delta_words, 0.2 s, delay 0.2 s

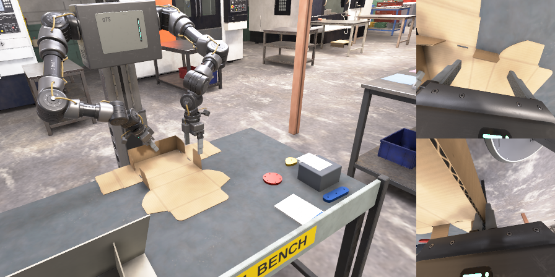R -290 636 1177, 40 88 25, -54 1 84, 3. L -95 573 1063, -4 100 -4, 54 -1 -84, 103. Base. Camera 680, -2 45 89, 100 5 0

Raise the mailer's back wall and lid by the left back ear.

R right 0 tipaway 0 close 3 L right 11 down 36 away 9 tipaway 2 tipright 2 B500500500
